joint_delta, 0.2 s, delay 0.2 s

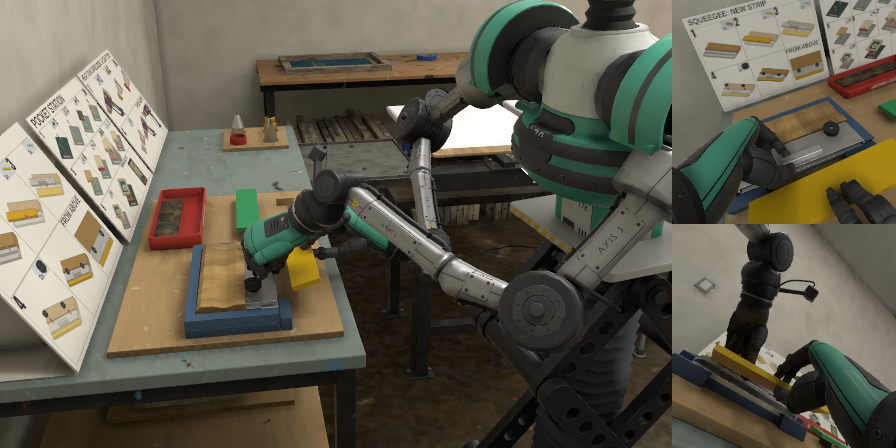R joints 29 55 -87 118 -78 -89 114, 421 -173 76, 93 -10 -34, 34 -4 94, 5, tips 15 36 124, 24 55 125, 7 56 125, -10 43 56, -22 42 51. L joints 40 6 -52 93 17 -69 60, 500 -134 65, -2 -42 -91, -99 10 -2, 1, tips 15 -35 125, 16 -57 126, 6 -45 65, -10 -43 57, -21 -41 52. Torso joints 323. Base. Camera 624 832 559, -22 -89 -40, -97 25 -1

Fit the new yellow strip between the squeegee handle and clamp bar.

R501465503484495503480495t502512496i498493497m499495498r500500500l500500500 L500500500500501499500499t501492497i501507498m500500500r500501501l501500500 B500500500
